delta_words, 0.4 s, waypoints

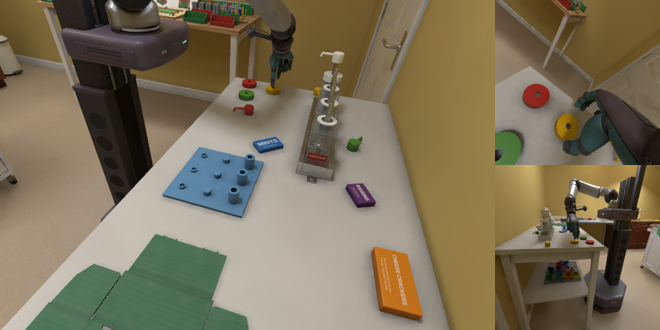R 128 377 989, 0 100 0, 24 0 97, 69, tips 15 5 125, 24 89 126, 7 89 126, -10 40 66, -21 39 60. Base. Camera 1289, 4 63 78, 100 -7 0

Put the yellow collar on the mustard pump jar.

R down 36 near 1 tipaway 0t500501500i500500500m500500500l501500499 B500500500
